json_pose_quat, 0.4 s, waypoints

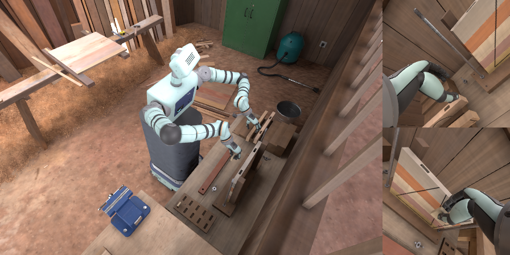R 534 -106 301, 0 0 -100, 100 0 0, 6, tips 12 30 104, 18 48 105, 4 48 106. L 520 182 237, 15 0 -99, -99 1 -15, 40, tips 13 -13 105, 18 -66 105, 3 -66 105. Base. Camera 710 -736 1286, -38 51 -77, 80 60 0
{"right": {"position": [0.534, -0.106, 0.301], "rotation": [0.001, 0.708, 0.707, -0.002], "gripper": 0.006, "thumb": [0.012, 0.030, 0.104], "index": [0.018, 0.048, 0.105], "middle": [0.004, 0.048, 0.106]}, "left": {"position": [0.520, 0.182, 0.237], "rotation": [0.053, -0.702, 0.708, -0.052], "gripper": 0.040, "thumb": [0.013, -0.013, 0.105], "index": [0.018, -0.066, 0.105], "middle": [0.003, -0.066, 0.105]}, "base": [0.000, 0.000, 0.000]}

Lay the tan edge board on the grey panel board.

{"right": {"position": [0.590, -0.014, 0.351], "rotation": [0.002, 0.704, 0.710, 0.002], "gripper": 0.000, "thumb": [0.012, 0.037, 0.102], "index": [0.017, 0.044, 0.104], "middle": [0.004, 0.045, 0.105]}, "left": {"position": [0.502, 0.294, 0.184], "rotation": [0.043, -0.706, 0.706, -0.047]}}
